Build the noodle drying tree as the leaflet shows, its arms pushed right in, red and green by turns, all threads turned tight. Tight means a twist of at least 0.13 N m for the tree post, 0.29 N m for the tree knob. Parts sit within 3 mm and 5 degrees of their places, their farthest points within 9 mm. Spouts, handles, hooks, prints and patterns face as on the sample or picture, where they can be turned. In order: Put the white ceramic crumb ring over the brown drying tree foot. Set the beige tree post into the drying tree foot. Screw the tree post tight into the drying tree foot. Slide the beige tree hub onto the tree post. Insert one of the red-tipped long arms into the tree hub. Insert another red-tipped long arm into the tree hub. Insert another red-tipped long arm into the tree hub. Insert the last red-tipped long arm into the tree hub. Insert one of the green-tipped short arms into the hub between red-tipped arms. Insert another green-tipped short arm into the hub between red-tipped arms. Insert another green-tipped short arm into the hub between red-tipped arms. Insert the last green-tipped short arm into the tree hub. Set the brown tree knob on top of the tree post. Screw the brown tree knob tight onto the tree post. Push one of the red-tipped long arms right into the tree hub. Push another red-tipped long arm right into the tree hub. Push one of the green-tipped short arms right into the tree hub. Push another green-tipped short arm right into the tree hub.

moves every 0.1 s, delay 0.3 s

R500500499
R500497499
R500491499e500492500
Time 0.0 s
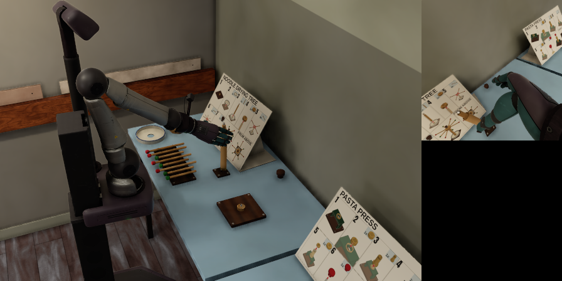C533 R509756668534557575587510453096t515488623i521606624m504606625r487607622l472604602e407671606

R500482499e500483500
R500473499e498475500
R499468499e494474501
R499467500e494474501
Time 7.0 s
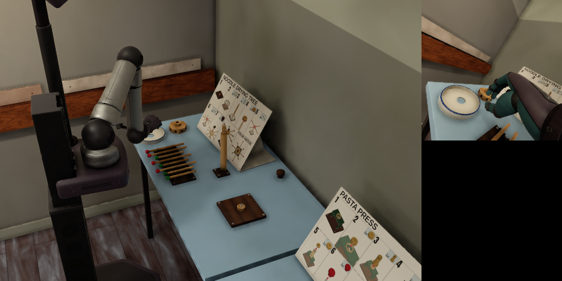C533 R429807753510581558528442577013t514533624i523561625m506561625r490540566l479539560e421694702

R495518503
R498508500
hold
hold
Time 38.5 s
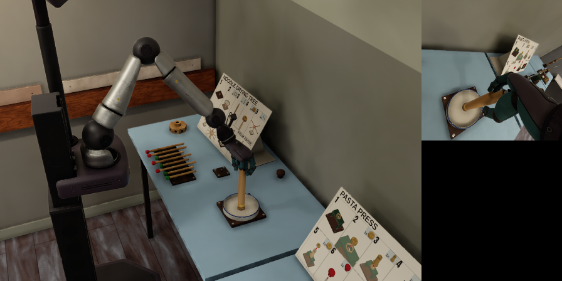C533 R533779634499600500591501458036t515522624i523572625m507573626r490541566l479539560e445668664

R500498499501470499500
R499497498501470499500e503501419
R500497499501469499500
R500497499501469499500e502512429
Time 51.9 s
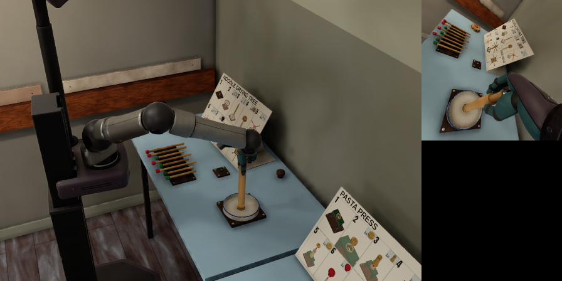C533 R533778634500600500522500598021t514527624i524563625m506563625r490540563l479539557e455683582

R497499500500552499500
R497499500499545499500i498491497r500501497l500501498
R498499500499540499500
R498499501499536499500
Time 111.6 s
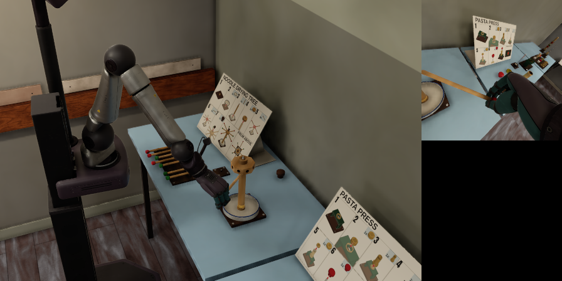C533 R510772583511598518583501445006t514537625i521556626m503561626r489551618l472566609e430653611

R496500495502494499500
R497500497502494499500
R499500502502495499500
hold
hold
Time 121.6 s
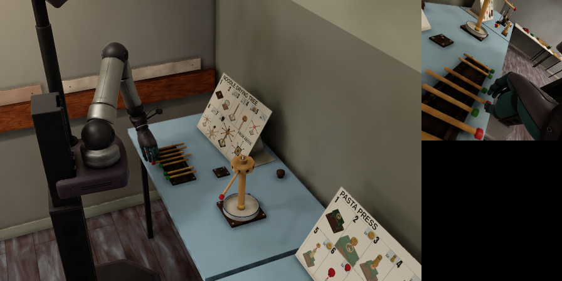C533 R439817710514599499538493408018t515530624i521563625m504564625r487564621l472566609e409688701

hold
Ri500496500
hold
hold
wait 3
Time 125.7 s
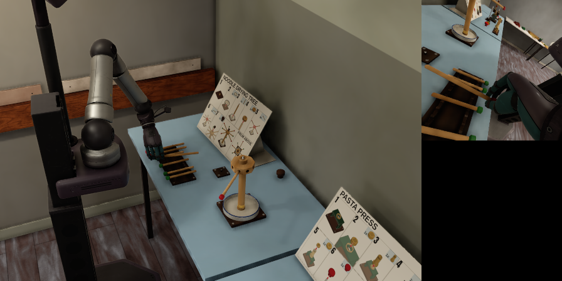C533 R449806698515599498519495402007t515536625i522557626m503560625r488551619l472566609e400680696

R532459455501519499500
R532459455501519499500
R532459456501519499500
R532459456502520499500
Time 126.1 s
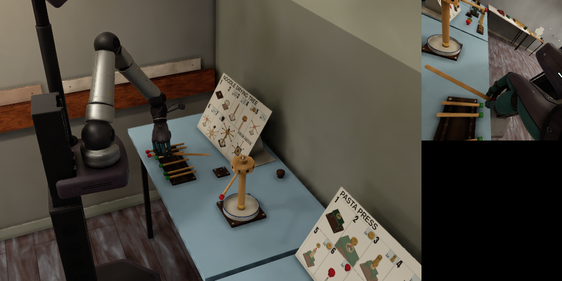C533 R460792683515599496495496400007t515536625i522557626m503560625r488551619l472566609e407670686

R532460457502519498500
R530463459501518498500
R526477468501513499500
R521493478
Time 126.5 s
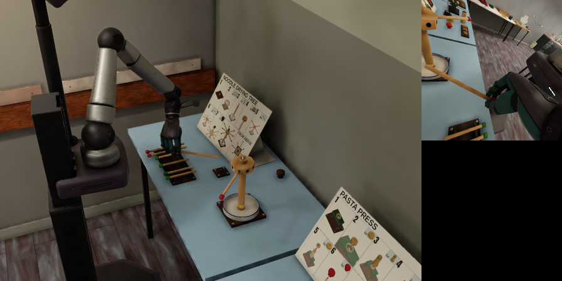C533 R471778668515599494473499404007t515536625i522557626m503560625r488551619l472566609e413663676

R514502488500503500500
hold
hold
hold
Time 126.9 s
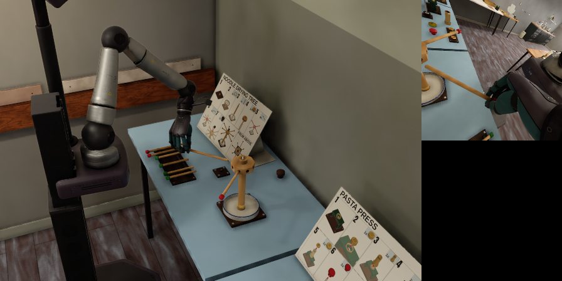C533 R480771658515599494459500409007t515536625i522557626m503560625r488551619l472566609e417662674

hold
hold
R500500498499499498500
R501500497499499497500
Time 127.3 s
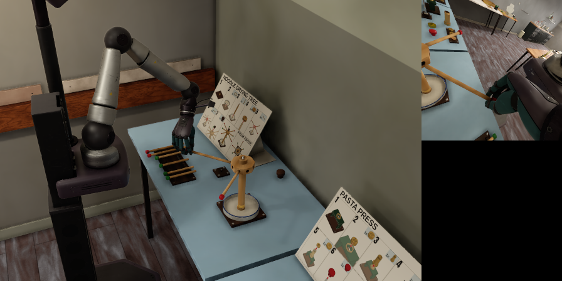C533 R482772657515599493459500409007t515536625i522557626m503560625r488551619l472566609e418663674

hold
hold
R502500497
R503500496
R505500496
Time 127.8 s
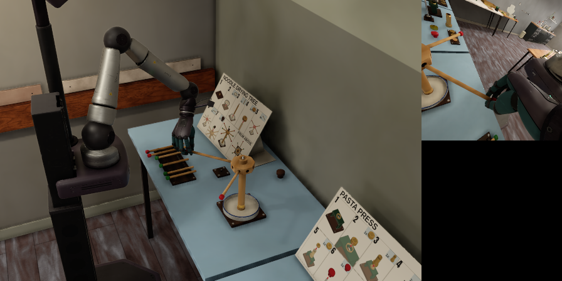C533 R482772657517598492460500409007t515536625i522557626m503560625r488551619l472566609e418663675

R505499496
R504499497
hold
hold
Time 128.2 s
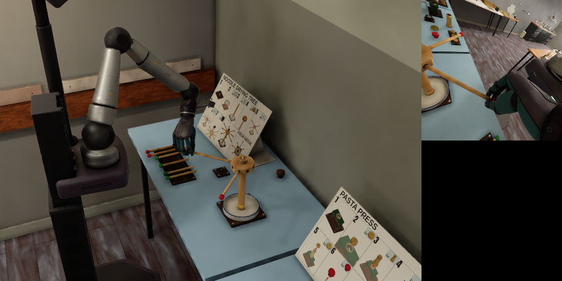C533 R483772656518598492459500409007t515536625i522557626m503560625r488551619l472566609e419663675

hold
R505500496
R511500493
R516500491
R517499490
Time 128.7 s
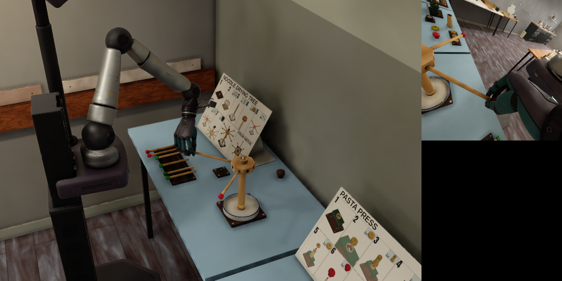C533 R484772655518598492460500409007t515536625i522557626m503560625r488551619l472566609e419663675

R512499493
hold
R502499498500499499500t500504498m501499500
R500499499t500507497m502498501r501499499
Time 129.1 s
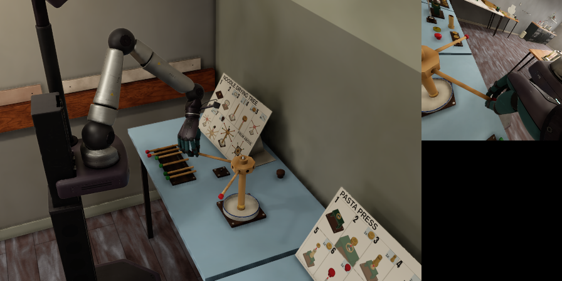C533 R489772653517598492459500409007t514536625i522557626m503560625r488551619l472566609e423665676

R499499500t501510496m502497501r501498499
R497500501t502514495m502495500
Rt502517494m501495499
Rt502520494m500494498
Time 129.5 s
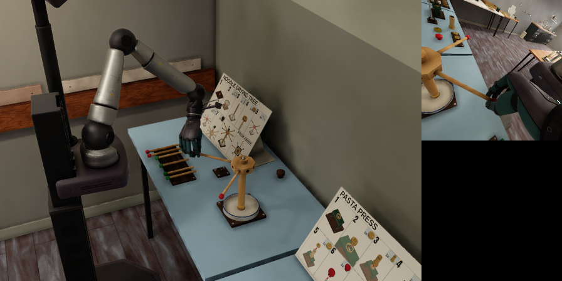C533 R489772653518598492460500408008t513536625i522557626m504561626r488550618l472566609e422665676

hold
hold
Rt498502500m498498498r499500500
Rt498503499m498499498
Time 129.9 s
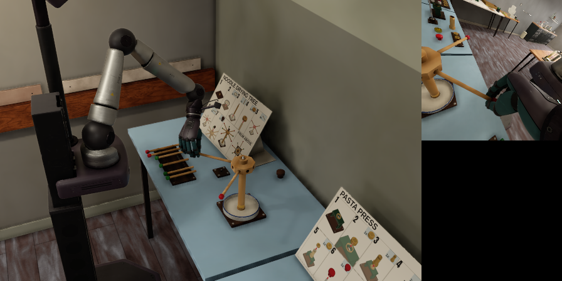C533 R489772653518598492460500408007t514538625i522558626m505561627r489550618l472566609e422665676

Rt499505498m498499498
Rt500509497m498498498r499501501
Rt500511496m499496497r500502501
R498499499t500512495m501495497
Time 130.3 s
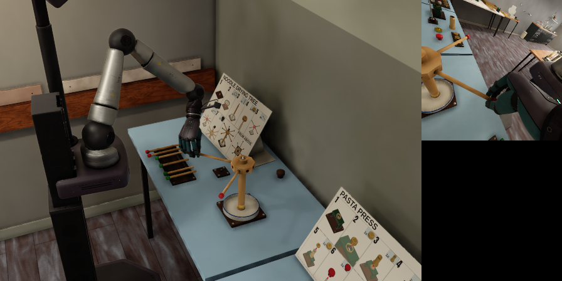C533 R489772653518598492460500408008t514536625i522557626m503562626r488550618l472566609e422665676

hold
hold
hold
R496500488500494500500
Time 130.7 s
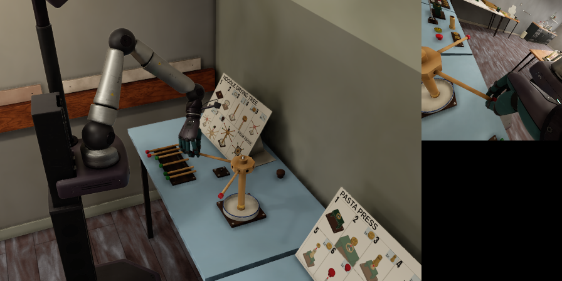C533 R489772653518598492460500408007t514537624i522557626m503561625r488551619l472566609e422664676

R492500477500487500500
R490499467500481500500
R490499462500478500500t499505500m501497501r501498499
R493499460500477500500t499507500m502496501r501497499
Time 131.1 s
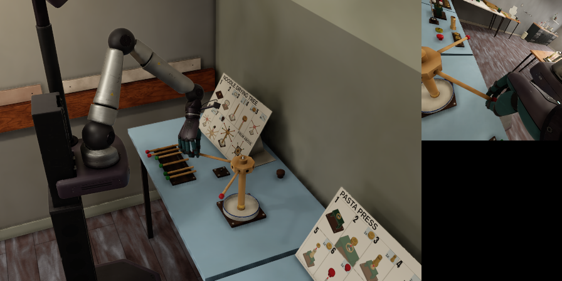C533 R488772652518598493463500407007t514537624i522557626m503561625r488551619l472566609e421664675

R495500459500476500500m502494500r501496498
R497499459500476500500t500513498m502493499
R500500459500476500500t500516496m500493497
R503500459500476500500t500517494r500499499
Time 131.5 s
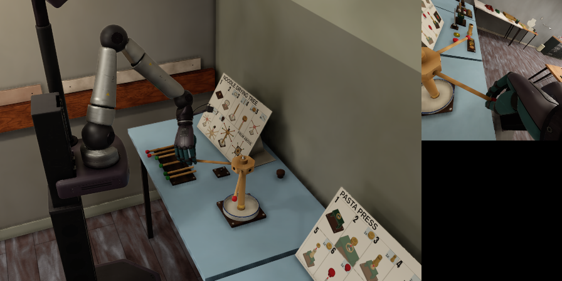C533 R485772638520598498491500400008t514536626i522556626m505560627r489550618l472566609e415657666

R506500460500476500500e500492479
R509499460500477500500e504494482
R511499461500477499500e508497487
R514500462499477499500t499505497m499500498r499502502e514500493
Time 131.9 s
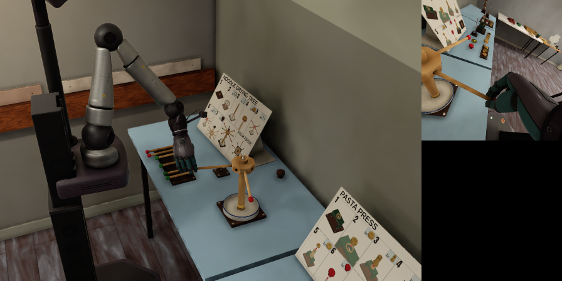C533 R486772624519598504520500402007t514537626i522557626m505560627r489549617l472566609e413653658

R516500463499476499500t499506496m498501498r499504503e520503496
R519500464499476500500r499505503e526505496
R521499466500477500500t500510495m498499498e530506493
R524499467500477500500t500513495m500497498e534507489
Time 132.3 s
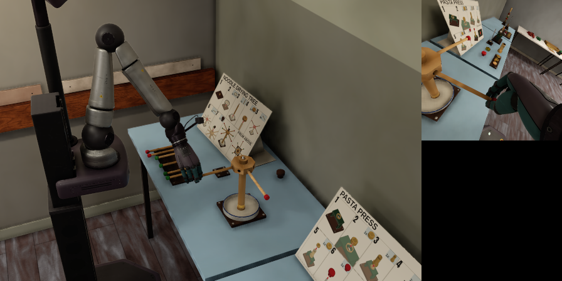C533 R490772611518598509546500411008t513536625i522557626m504561626r488550619l472566609e418652654

R526499469500476499500t501516496m501495499r500500499e536508486
R529499471500476499500e539511485
R530499473500476500500m502498501r501495497e540513485
R532499475500476500500m502496501r502492496
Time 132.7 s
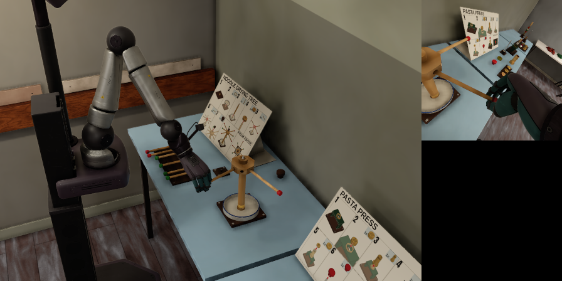C533 R497772602514598513566500425007t513537623i522557626m502561624r487554620l472566609e425654651

R532499478500477500500i499492498m502494500r502491496
R531499481500479499500m502492499r501491496
R527499484500481499500m500490496
R518499490500487499500i499492497r500497499
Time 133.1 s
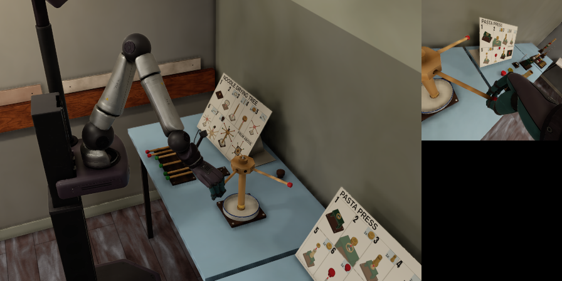C533 R508772593510598516585500447006t514539624i522558627m505562627r489550618l472566609e439658646

hold
hold
R499499499
hold
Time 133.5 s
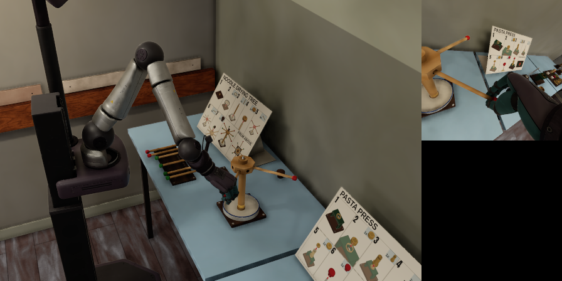C533 R516772588507598518594500465005t514539624i522557627m505560627r489543615l472566609e450663641

hold
Rt497488499i500506500m500506499r499511506
Rt499490499i499506500m501506499r500511506
Rt500491499i499506500m501506499r501511505
Rt498485499i500508500m501508500r502510503
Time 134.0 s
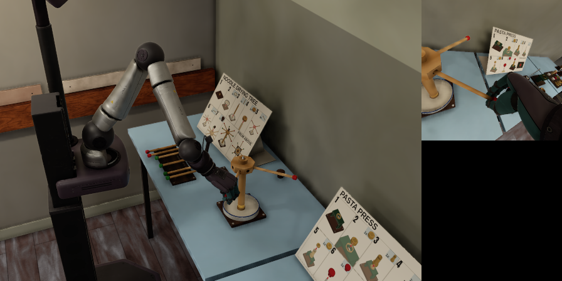C533 R517772588507598518594499466006t514538624i522558626m505560627r489543615l472566609e450664640

Rt498491500i501506501m500506501r500508502
Rt498494500i501504501m499504501r499508501
Rt499500501m499500501r497506500
Rr498506500
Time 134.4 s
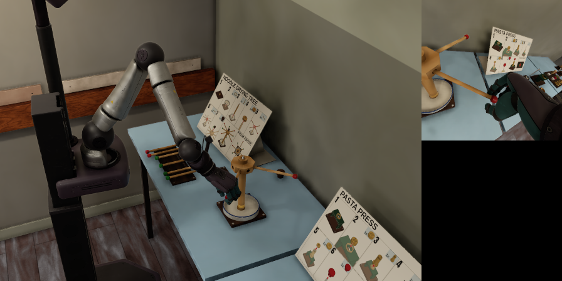C533 R516772588507598518594499466024t513528623i521564626m506568626r490555621l472566609e450664640

Ri500501499m500500499r499507500
Rr500508500
Rt500501500
hold
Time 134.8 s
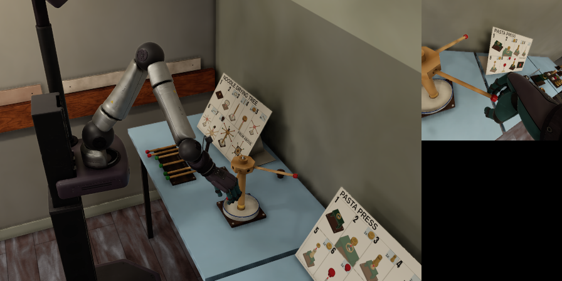C533 R517772588507598518594499466033t511522624i522569627m505571627r487565622l472566609e450664640

Ri499501500m499501500
Ri499501499m499501499r500501499
R498493498t504506500i499494499m499493499r500493499
R496482495m500494499r500494499
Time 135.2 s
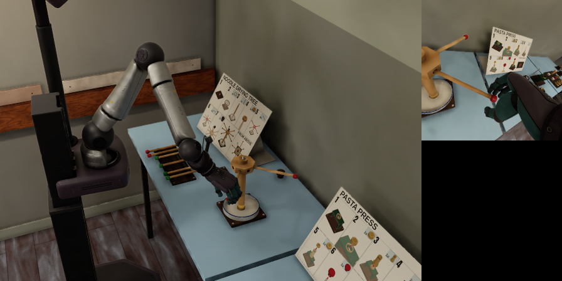C533 R517772588507598518594499466033t511523624i522570626m505572626r488572622l472566609e450664640

R489476504500503500500r500495500
R478477523500506500500t502501500i500499500m500499500r500496500
R468485543499509500500t501507499i500496499m500498500
R463494555499511500500t500502500i500499500m500497500r500498500
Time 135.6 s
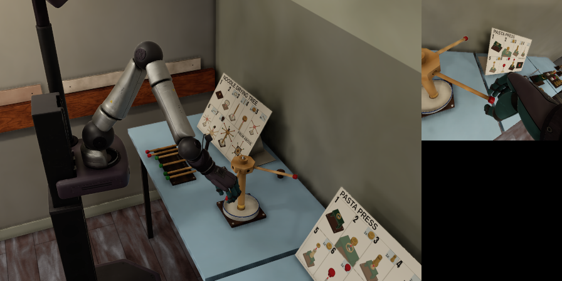C533 R516769587507598518594499466023t514527624i521565625m504567625r488567621l472566609e449663640

R463503558499511500500t501507498i500495499m500498499
R465509555499510500500t500498500i500501500m500501500
R467513551499509501500m500499500
R469516547499508501500m500499501
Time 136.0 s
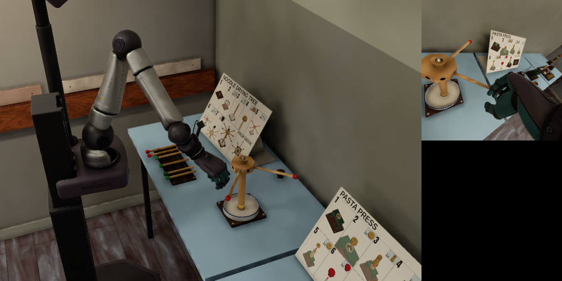C533 R506764601510598516590499456017t515532624i521562625m504564625r488564621l472566609e431654644

R471517544499508501500t500499501e480510547
R472518545499507500500
R470520549499508500500
R468523552500508500500
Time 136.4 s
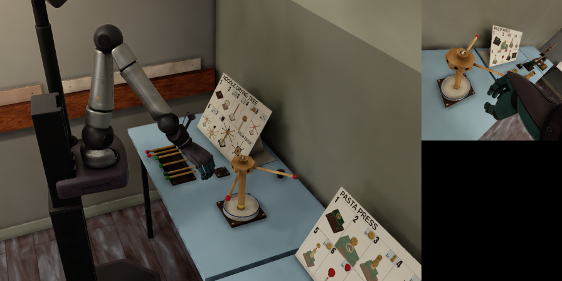C533 R494769620511599513584498445018t515530624i521563625m504564625r488564621l472566609e415651653

R466525555499509500500
R466526556500509500500
R466527556499509500500
R467527555500509500500e465520523
